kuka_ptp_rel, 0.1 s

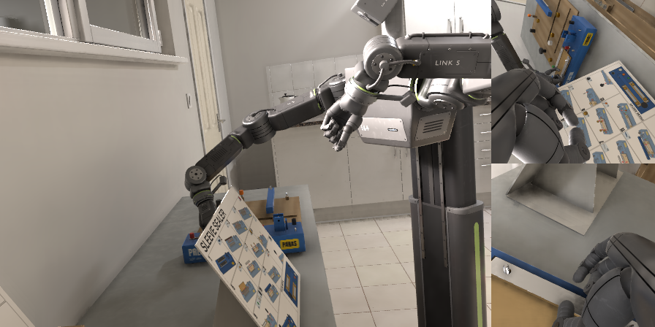R joints 72 39 -100 52 135 -64 -59, 545 -233 76, -39 11 -91, 47 88 -9, 12, tips 14 22 91, 14 57 92, 5 36 62, -8 34 55, -18 33 50. L joints 123 76 -111 113 122 -64 -92, 471 269 367, 57 -2 -82, 34 92 21, 0, tips 15 -31 91, 16 -48 92, 6 -37 62, -8 -34 56, -18 -33 50. Torso joints 792. Base. Camera 1009 1031 535, -40 -90 -18, -90 42 -13

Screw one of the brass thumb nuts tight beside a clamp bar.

R: PTP_REL {A1 0.30, A2 0.28, A3 0.11, A4 0.54, A5 -0.23, A6 -0.09, A7 0.46}
R: GRIP(12.8)
